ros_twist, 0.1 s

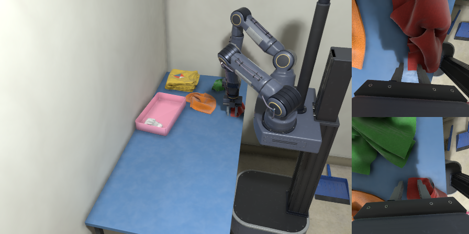R 345 -345 16, -2 1 -100, -99 14 2, 38. L 311 -159 13, -3 0 -100, -100 -6 3, 35. Base. Camera 184 1401 1159, 24 -76 -60, -96 -28 -3

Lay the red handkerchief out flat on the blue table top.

right_twist: {linear: {x: -0.004, y: -0.002, z: -0.009}, angular: {x: 0.00, y: 0.00, z: 0.00}}
right_gripper: {position: 0.038}
left_twist: {linear: {x: -0.001, y: 0.003, z: -0.006}, angular: {x: 0.00, y: 0.00, z: 0.00}}
left_gripper: {position: 0.035}
cmd_vel: {linear: {x: 0.000, y: 0.000}, angular: {z: 0.00}}
